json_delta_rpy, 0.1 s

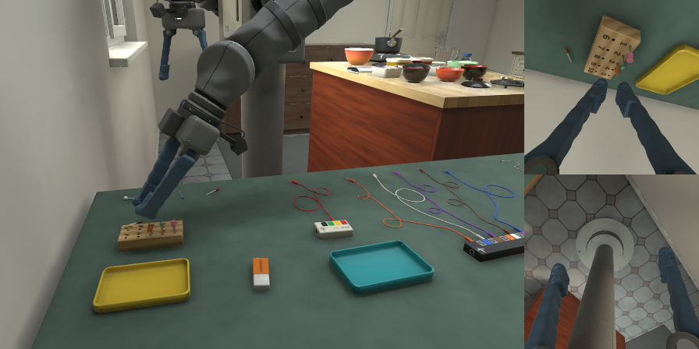R 290 178 211, 0 0 -100, 78 -62 0, 124. L 457 607 73, 59 3 -81, -4 100 1, 13. Camera 486 1138 336, -36 -85 -39, -92 39 1

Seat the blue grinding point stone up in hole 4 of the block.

{"left": {"position": {"x": -4.5, "y": -9.5, "z": -0.2}, "rotation": {"roll": 5.0, "pitch": 2.5, "yaw": -8.7}, "grip": 0.37}}
